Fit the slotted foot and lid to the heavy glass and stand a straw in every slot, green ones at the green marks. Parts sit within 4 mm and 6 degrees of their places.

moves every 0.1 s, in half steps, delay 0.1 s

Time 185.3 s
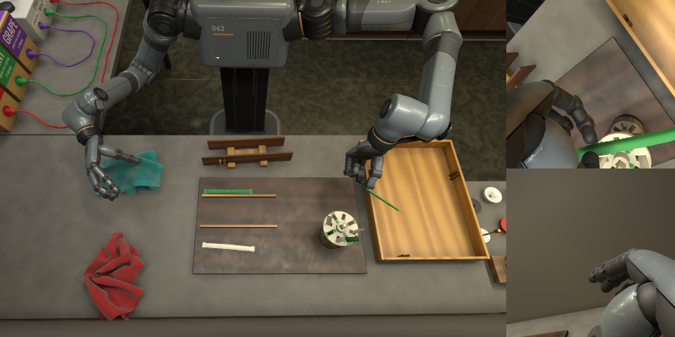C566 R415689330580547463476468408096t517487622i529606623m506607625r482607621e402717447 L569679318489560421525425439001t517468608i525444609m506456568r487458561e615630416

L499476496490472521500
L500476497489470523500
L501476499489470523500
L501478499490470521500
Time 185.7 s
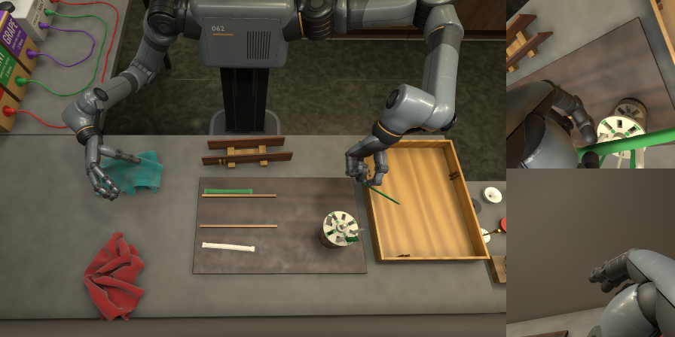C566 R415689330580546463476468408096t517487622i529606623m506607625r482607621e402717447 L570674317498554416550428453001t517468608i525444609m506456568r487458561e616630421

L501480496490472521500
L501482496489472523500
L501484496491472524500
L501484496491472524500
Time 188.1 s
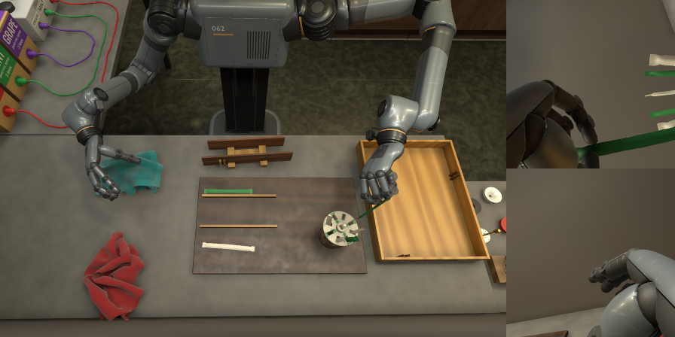C566 R415689330580547463476468408096t517487622i529606623m506607625r482607621e402717447 L577668303529545416584530545001t517468608i525444609m506456568r487458561e618630432

L501500499499500501500
hold
hold
L494506503499498504500
L492512503496496507500
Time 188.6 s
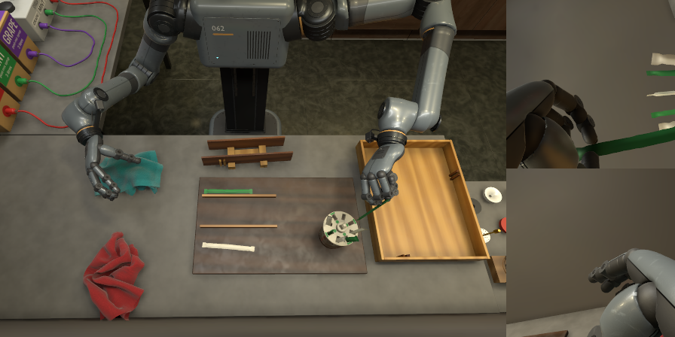C566 R415689330580547463476468408096t517487622i529606623m506607625r482607621e402717447 L577668303528544415584532545001t517468608i525444609m506456568r487458561e618630432

L490518504494496509500
L492518503494496509500
L499514501497496506500
L503512500
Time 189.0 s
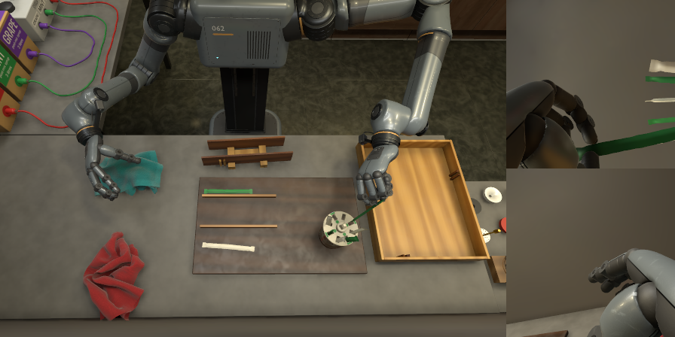C566 R415689330580547463476468408096t517487622i529606623m506607625r482607621e402717447 L575671304528543414580539546001t517468608i525444609m506456568r487458561e618631431

L504508499
L504508499
L504508499
L501508499
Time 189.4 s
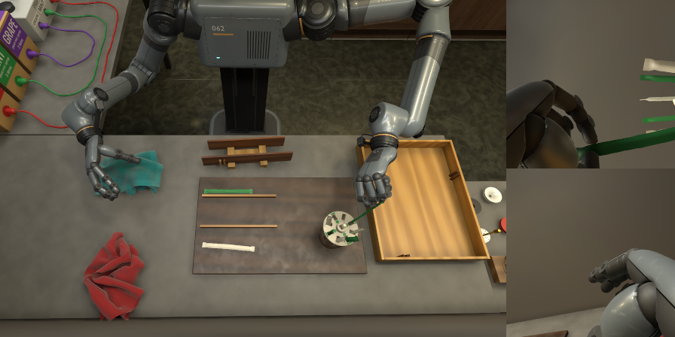C566 R415689330580547463476468408096t517487622i529606623m506607625r482607621e402717447 L576673303529544415579539547001t517468608i525444609m506456568r487458561e618632430

L497506497503500497500
L493504499
L493502499501500496500
L493502499
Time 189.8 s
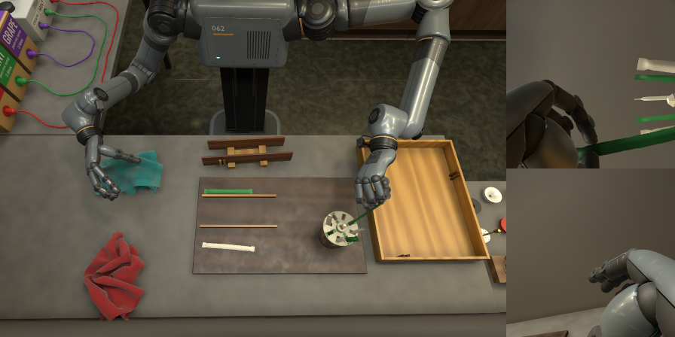C566 R415689330580547463476468408096t517487622i529606623m506607625r482607621e402717447 L575674303529544415580538547001t517468608i525444609m506456568r487458561e618632429

hold
hold
hold
L499506499501500499500
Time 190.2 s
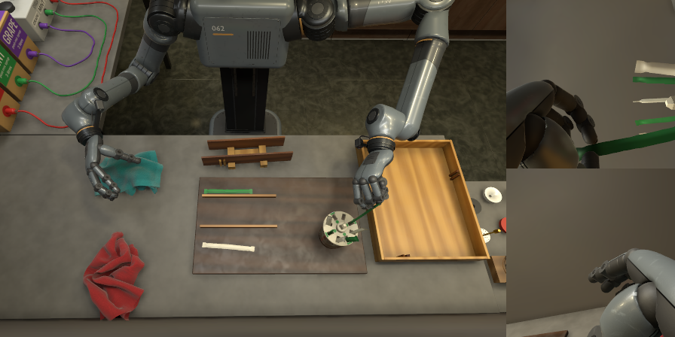C566 R415689330580547463476468408096t517487622i529606623m506607625r482607621e402717447 L574675303530544415580537547001t517468608i525444609m506456568r487458561e618633429

L496514499501500496500
L491526497501500496500
L489536495503500497500
L490542496
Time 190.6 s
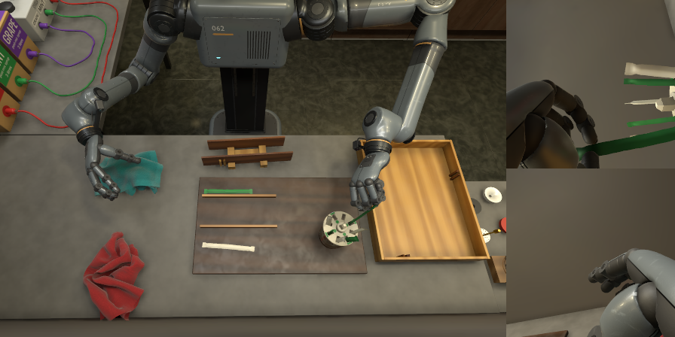C566 R415689330580547463476468408096t517487622i529606623m506607625r482607621e402717447 L573678302531544416581535547001t517468608i525444609m506456568r487458561e618633427

L493542496501500501500e498508479
L494538497
L494532497
L494526500500500497500
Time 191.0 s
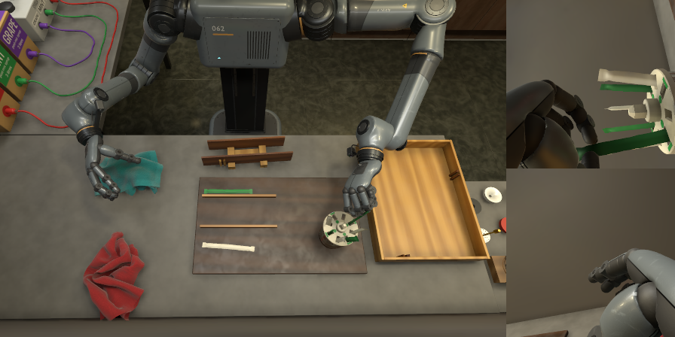C566 R415689330580547463476468408096t517487622i529606623m506607625r482607621e402718447 L571687301531545416581534548001t517468608i525444609m506456568r487458561e618636422

L494518500500500494500
L496514499500500494500
L496510499500500494500
L499508499500500497500
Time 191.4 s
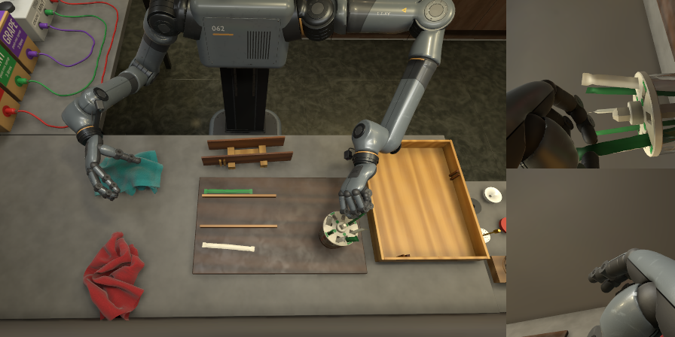C566 R415689330580547463476468408096t517487622i529606623m506607625r482607621e402718447 L571691301532544416582532548001t517468608i525444609m506456568r487458561e618637420

L499504499
L500502500
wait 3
Lt500499500i500502499
Lt499500500i500501500
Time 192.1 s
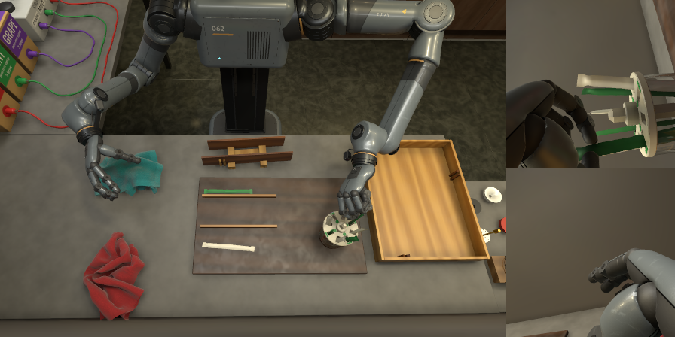C566 R415689330580547463476468408096t517487622i529606623m506607625r482607621e402718447 L570692301532544416582531548001t517468608i525444609m506456568r487458561e618638419

Lt500501500i500499500
Lt500502500i500498500
Lt500503500i500497500
Lt501505500i501492500m500500503r500501502
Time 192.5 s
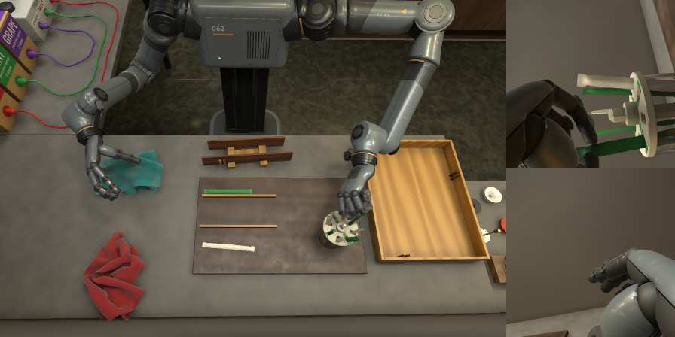C566 R415689330580547463476468408096t517487622i529606623m506607625r482607621e402718447 L570692301532544416582531548002t517469608i525444609m506456568r487458561e618638419

Lt500502500m500500505r500501504
Lm500500505r500501504
Lr500500503
Lm500500502r500500502
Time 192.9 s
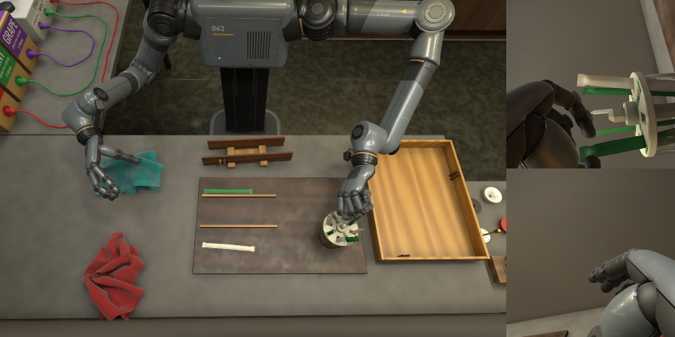C566 R415689330580547463476468408096t517487622i529606623m506607625r482607621e402718447 L570692301532544416582531548009t517472608i525436609m506456573r487460564e618638419

hold
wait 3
L500498500
L501494501
L504486501
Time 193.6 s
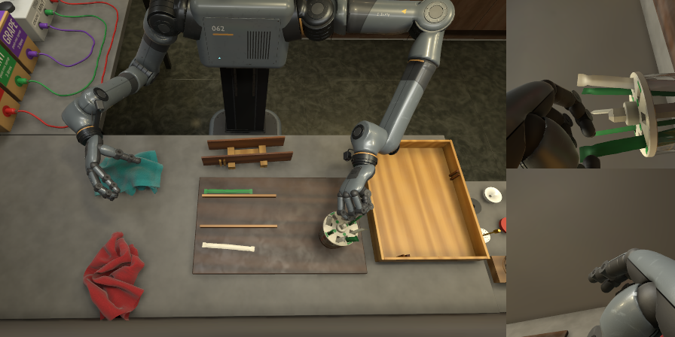C566 R415689330580547463476468408096t517487622i529606623m506607625r482607621e402718447 L570692301532544416582531548009t517472608i526436609m506456574r487460566e618638419

L507482504
L509476506500500503500
L509472506
L500470506500498506500
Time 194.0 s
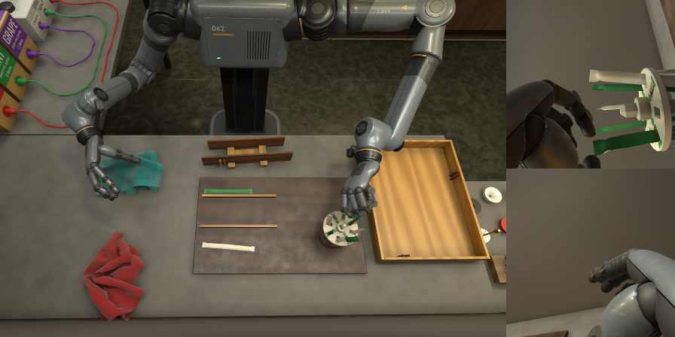C566 R415689330580547463476468408096t517487622i529606623m506607625r482607621e402718447 L572687302532544416582532548009t517472608i526436609m506456574r487460566e618636422

L487472504503498511500
L469474503505496518500
L453478502508492527500
L442484500509490531500
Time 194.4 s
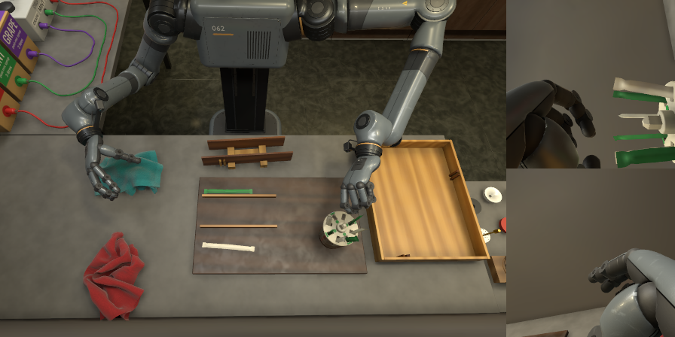C566 R415689330580547463476468408096t517487622i529606623m506607625r482607621e402718447 L568682303529549418577539551009t517472608i526436609m506456574r487460566e618635424

L439492497513490532500
L441496495516488532500
L442502494519486529500e489496459
L443506492522486529500
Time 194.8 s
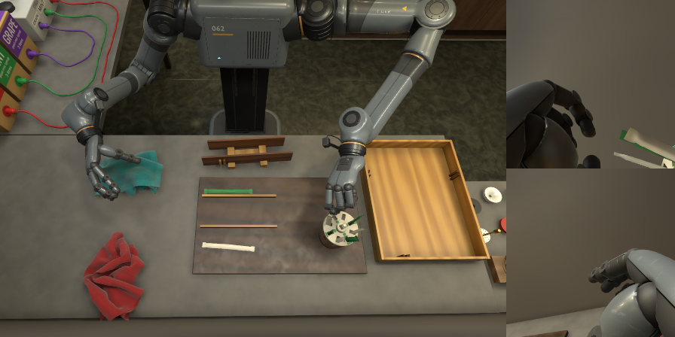C566 R415689330580547463476468408096t517487622i529606623m506607625r482607621e402718447 L555681302522564427562549561009t517472608i526436609m506456574r487460566e617636418

L445508488523486528500
L450512488526486525500
L452514487526486525500
L452518487526486525500
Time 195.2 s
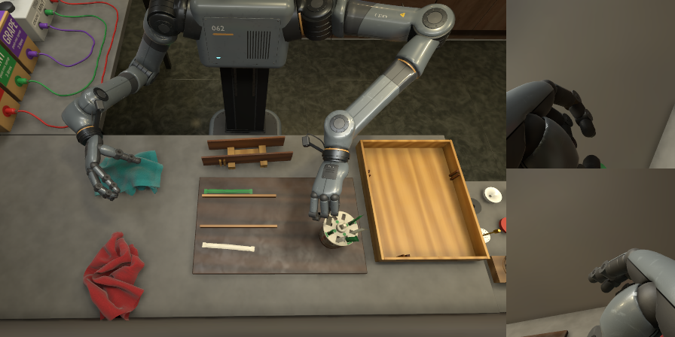C566 R415689330580547463476468408096t517487622i529606623m506607625r482607621e402717447 L543684301515580442545547576009t517472608i526436609m506456574r487460566e613635408

L453522485526486525500
L457524484527488524500
L457528484527488524500
L459530482527486524500e470498457
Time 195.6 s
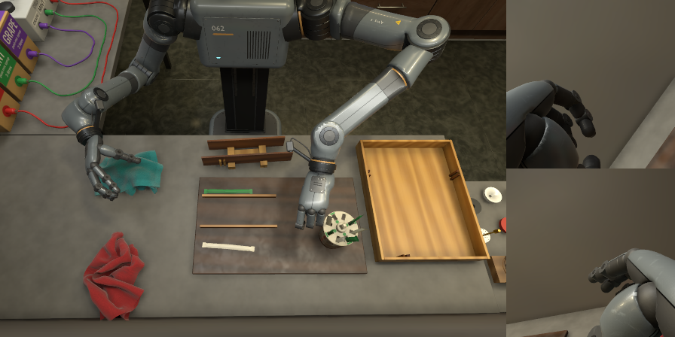C566 R415689330580547463476468408096t517487622i529606623m506607625r482607621e402717447 L533689298504592461530537588009t517472608i526436609m506456574r487460566e608635398

L460536484527486524500e468500458
L460540484527488524500e467504460
L460544484526488525500
L460548484526486525500
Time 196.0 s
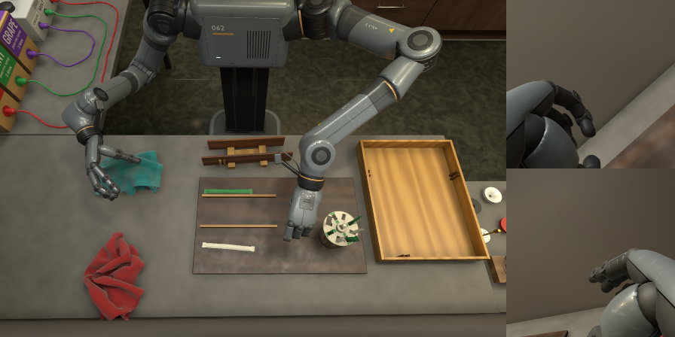C566 R415689330580547463476468408096t517487622i529606623m506607625r482607621e402717447 L524697295490598480516521596009t517472608i526436609m506456574r487460566e601636388

L459554485524486526500
L457558487522486527500
L459562488522486527500
L463560489519486527500e476538476
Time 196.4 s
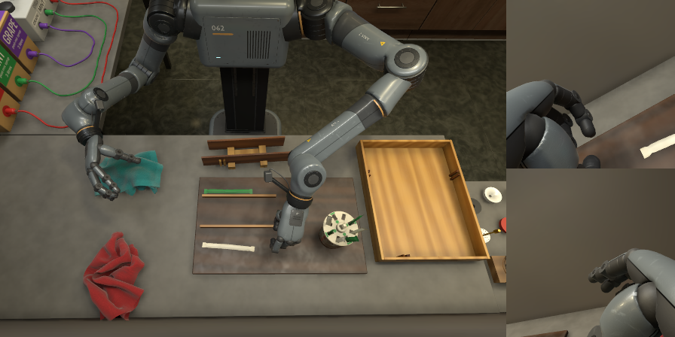C566 R415689330580547463476468408096t517487622i529606623m506607625r482607621e402717447 L514709293472596496503505600009t517472608i526436609m506456574r487460566e594641381

L467558491515486525500e477536481
L474548495512490520500
L482534499507494513500
L490516499503496508500
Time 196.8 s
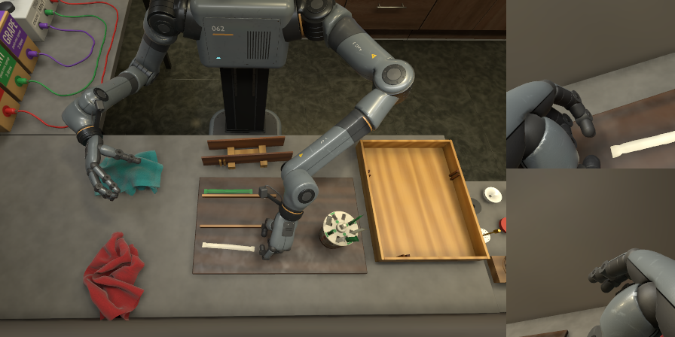C566 R415689330580547463476468408096t517487622i529606623m506607625r482607621e402718447 L507721291457590504495493600009t517472608i526436609m506456574r487460566e589649376

hold
L500500500
hold
hold
L496504499
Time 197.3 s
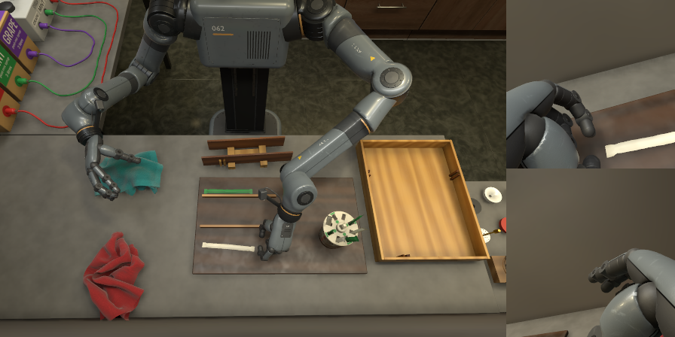C566 R415689330580547463476468408096t517487622i529606623m506607625r482607621e402717447 L506722291455589504494492599009t517472608i526436609m506456574r487460566e588651376

L490508496
L480516495
L473520493
L469526492
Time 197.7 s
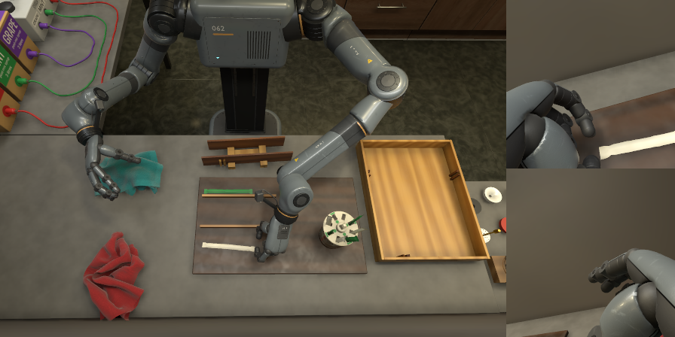C566 R415689330580547463476468408096t517487622i529606623m506607625r482607621e402717447 L503725291455589504494492599009t517472608i526436609m506456574r487460566e586653375

L469530489
L474530492
L483526495
L491522497
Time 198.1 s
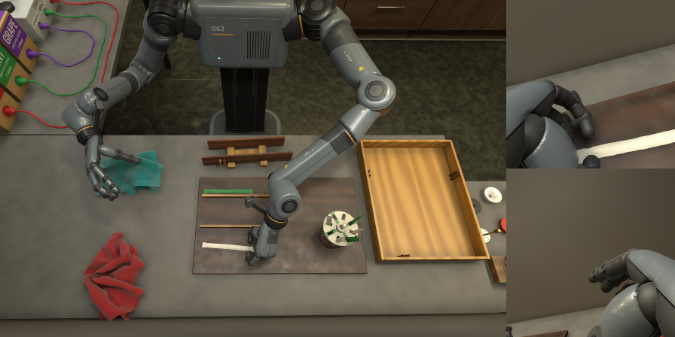C566 R415689330580547463476468408096t517487622i529606623m506607625r482607621e402717447 L497730289455589505494492599009t517472608i526436609m506456574r487460566e580658372

L497518500
L500512500
L500508500
hold
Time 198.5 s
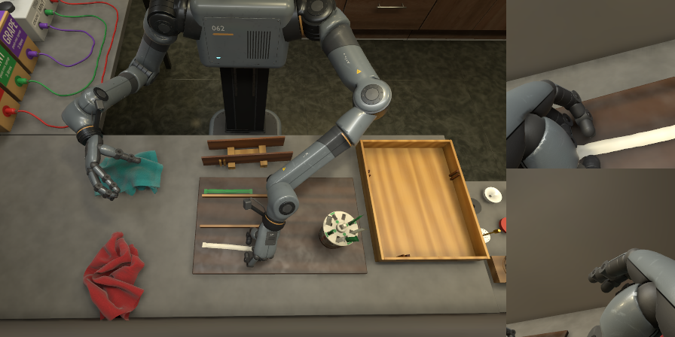C566 R415689330580547463476468408096t517487622i529606623m506607625r482607621e402717447 L496733288454589504494492599009t517472607i526436609m506456574r487460566e579660371

hold
L500502500t500498501i500503500
L500498500t500496501i500505500
Li500505500
Li500505500
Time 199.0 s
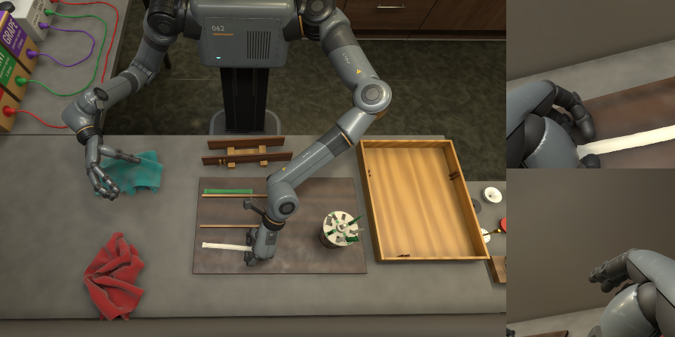C566 R415689330580546463476468408096t517487622i529606623m506607625r482607621e402717447 L496733288455589504494492599006t517470608i525439609m506456574r487460566e579660371

Lt500498500i500505500
Lt500498500i500505500
Lt500497500i500505500
Lt500500499i500501499
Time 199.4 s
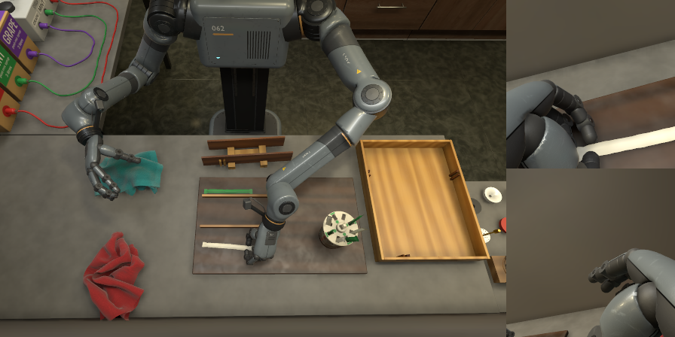C566 R415689330580546463476468408096t517487622i529606623m506607625r482607621e402717447 L496733288455589504494492599001t518468608i525444610m506456574r487460566e579660371

Lt500498498i500503497m500500499r500500499
Lt500497498m500500497r500500497
Li500503499
Lm500500497r500500497
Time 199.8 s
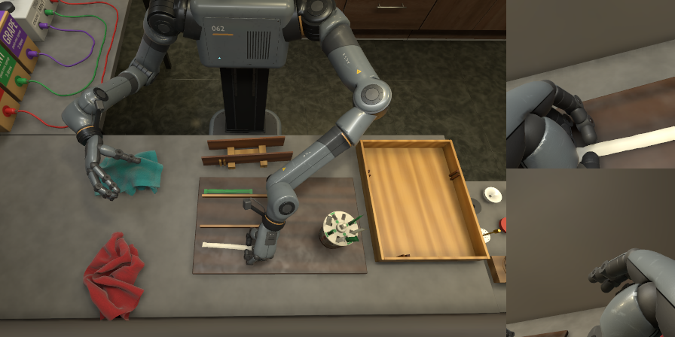C566 R415689330580546463476468408096t517487622i529606623m506607625r482607621e402717447 L496733288455589504494492599002t517468607i525444609m506456573r487459564e579660371

Lm500500497r500500498
L500496500r500499498
L500492500
L501484501499502499500e503480500
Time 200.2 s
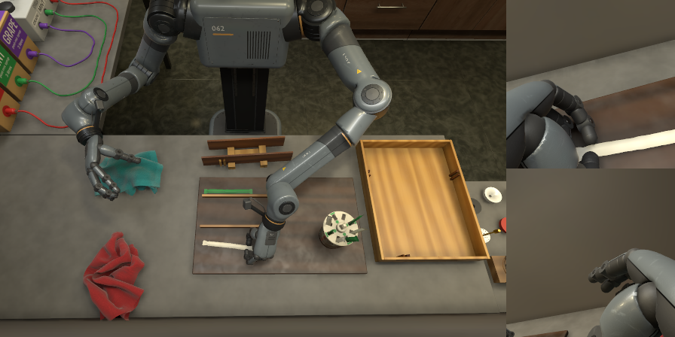C566 R415689330580547463476468408096t517487622i529606623m506607625r482607621e402717447 L496733288455589504494492599001t517468608i525444610m506456569r487459562e579660371

L506476503499502496500e504478499
L514462505496502490500e513466504
L523452511494502483500e518460507
Re499500501 L531436516491504475500e521446510
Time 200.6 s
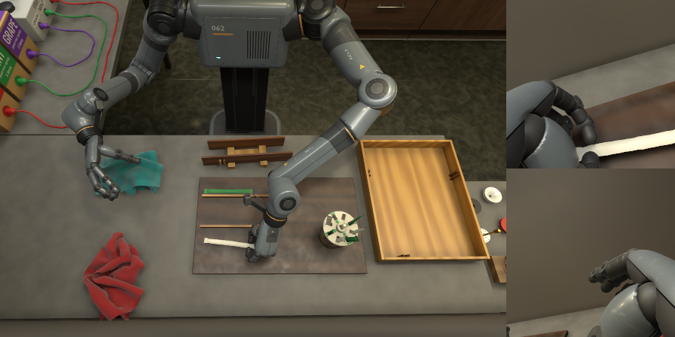C566 R415689330580546463476468408096t517487622i529606623m506607625r482607621e402717447 L498727289459591503495495600001t517468608i525444610m506456569r487459561e581656372

L537428522491504469500
L541418523491504466500
L546416528492504465500i500504498m500500499
L549414527494504463500r500500499
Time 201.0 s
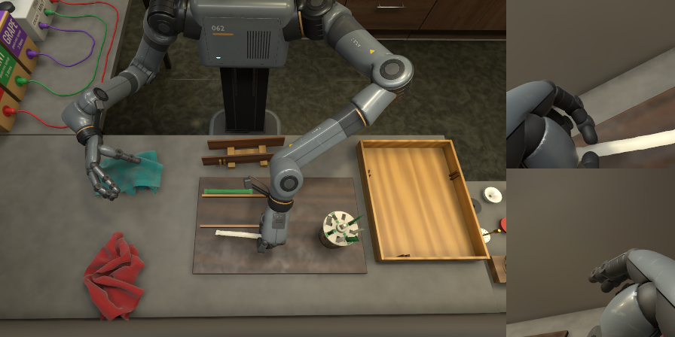C566 R415689330580546463476468408096t517487622i529606623m506607625r482607621e401717447 L507711294481598496497503600001t517468608i525444610m506456569r487459561e586644374

L550412529494502463500t501495498i500505497m500500498e515432525
L549412530495502465500m500500498r500500498
L550414532497500463500m500500498
L553416532497500463500r500499498
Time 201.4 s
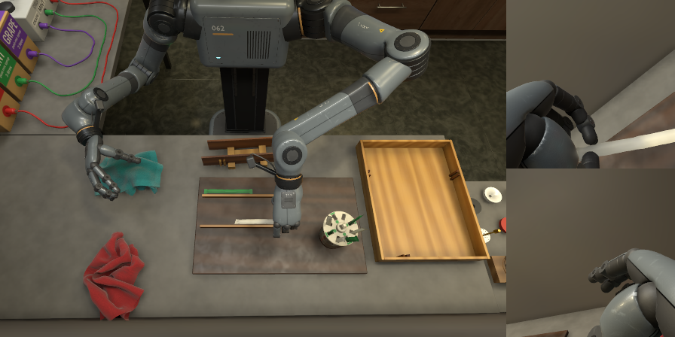C566 R415689330580546463476468408096t517487622i529606623m506607625r482607621e401717447 L519693300506599491500509600001t517468608i525445609m506456567r487459560e590630380

L556420532497498463500m500499498
L558428529494498463500e510458530
L560436527494498463500
L561448526492500462500
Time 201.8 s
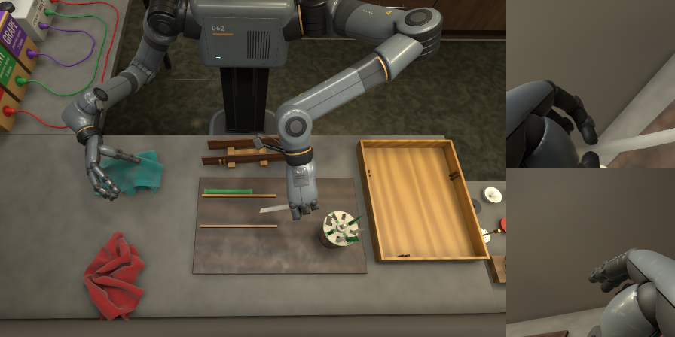C566 R415689330580546463476468408096t517487622i529606623m506607625r482607621e401717447 L532677306532594487502513599002t517468608i525445609m506455565r487458558e593621386

L561458523491500463500
L563470519488500463500
L560480516487502465500
L558488515485504466500
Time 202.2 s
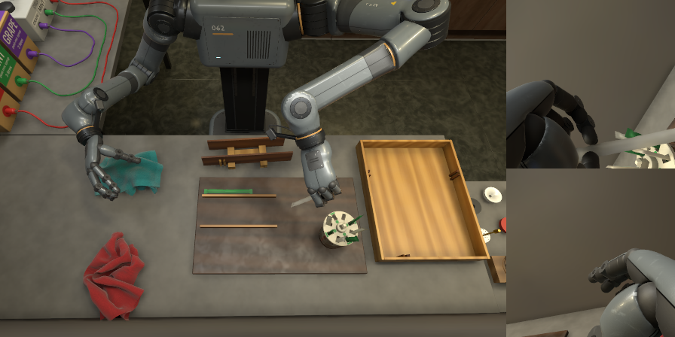C566 R415689330580546463476468408096t517487622i529606623m506607625r482607621e402717447 L546668310556581479507520598002t517468608i525445609m506455565r487458558e597618392

L558494512485506466500t501496499
L557500510484506465500t501497499i500504498m500501501r500501501e523508525
L555506509482506466500m500501502
L550506506484506471500i500503498m500501503r500501502
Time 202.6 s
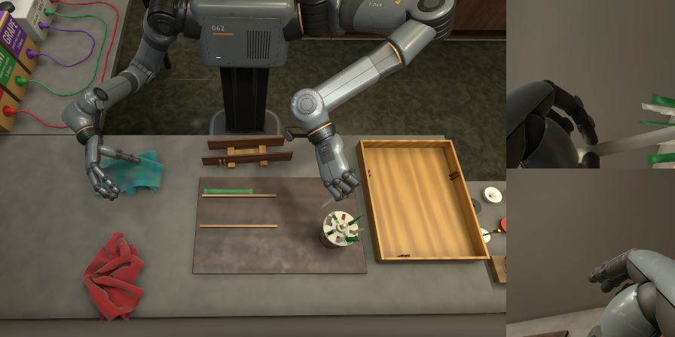C566 R415689330580546463476468408096t517487622i529606623m506607625r482607621e402717447 L559667312572561468517529594002t517468608i525445609m506456565r487458559e602620398

L541506504487506476500
L530506504491504483500
L520504502494502489500
hold
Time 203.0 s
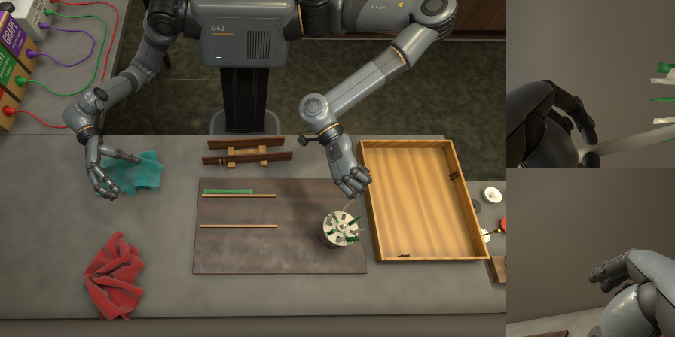C566 R415689330580547463476468408096t517487622i529606623m506607625r482607621e402717447 L567667313579546460526534591001t517468608i525445609m506456568r487459560e607623402

hold
hold
L500500500
hold
L499506499499498499500
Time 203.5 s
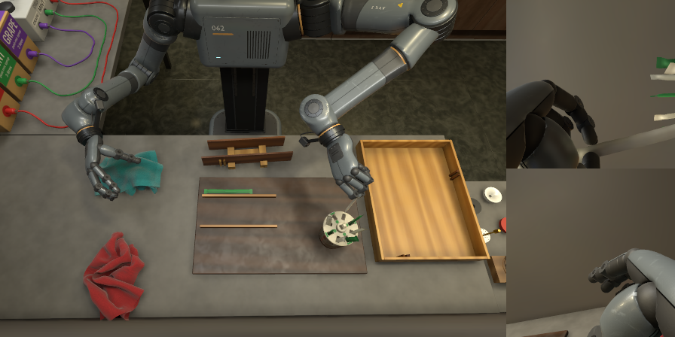C566 R415689330580547463476468408096t517487622i529606623m506607625r482607621e402717447 L568667313580545460526534590001t517468608i525445609m506456568r487459560e607624403

L496512496496498499500
L493518493496496499500
L496520493497494497500
L500516497
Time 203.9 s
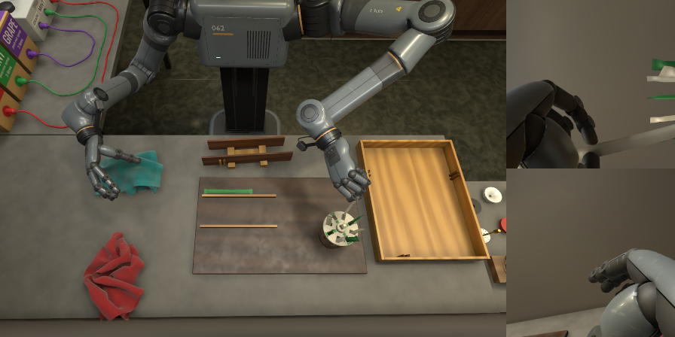C566 R415689330580547463476468408096t517487622i529606623m506607625r482607621e402717447 L567670312581543461524536590001t517468608i525445609m506456568r487459560e606624400

L504510501
L507508504
L506510503
L504510501
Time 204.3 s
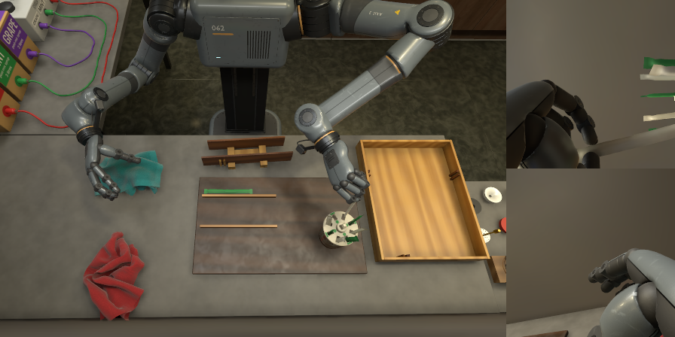C566 R415689330580547463476468408096t517487622i529606623m506607625r482607621e402717448 L568672312582542461524536590001t517468608i525445609m506456568r487459560e605625398

L501508499503500500500
L499506496
L496504493504500499500e491492492
hold
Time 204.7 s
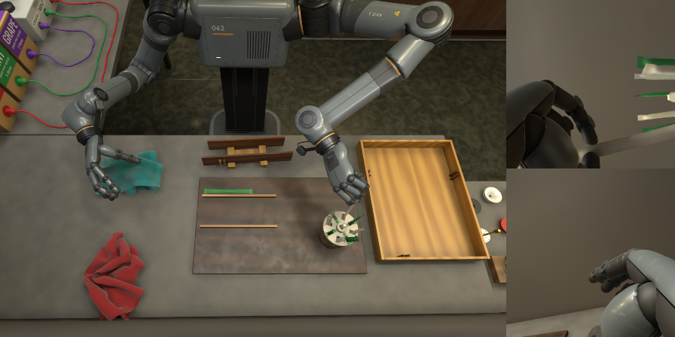C566 R415689330580547463476468408096t517487622i529606623m506607625r482607621e402717447 L568674311582543462524535591001t517468608i525445609m506456568r487459560e605626398

L496500496
hold
hold
hold
L500506497503500500500
